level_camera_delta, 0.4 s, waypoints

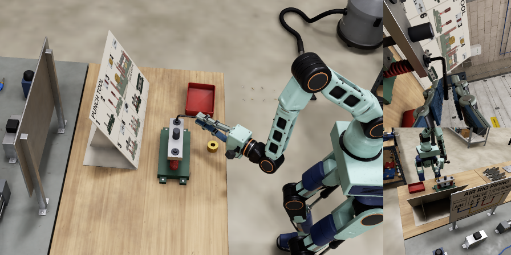R 146 1358 1140, -81 2 58, -2 -100 0, 16. Base. Camera 2410, 6 77 63, 100 -8 0

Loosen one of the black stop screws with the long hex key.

R500500500500500500484
